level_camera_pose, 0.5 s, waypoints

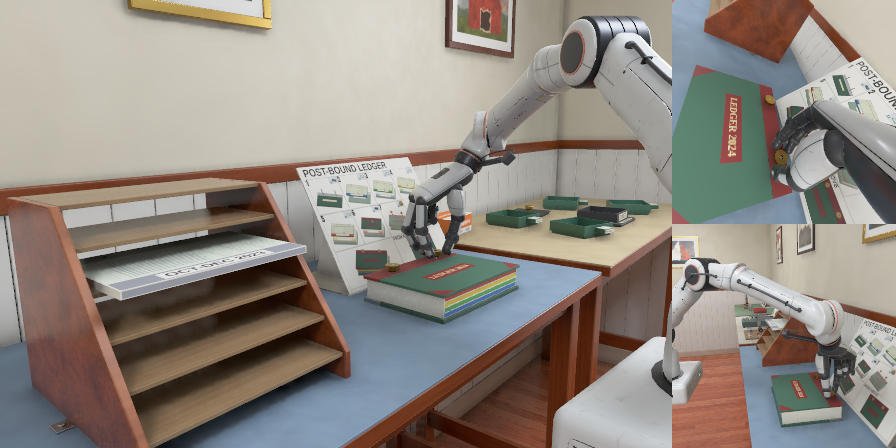R 220 272 1162, 0 100 1, -98 0 -18, 27, tips 19 40 177, 39 86 178, 8 91 177, -14 60 88, -31 58 79. Base. Camera 351, 0 18 98, 100 2 0
R555568541500600501402500482027t500500500i500500500m500500500r500500500l500500500 B500500500

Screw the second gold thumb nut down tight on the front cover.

R555568541500600501402500482001t499519497i497485498m506489497r500500499l501500499
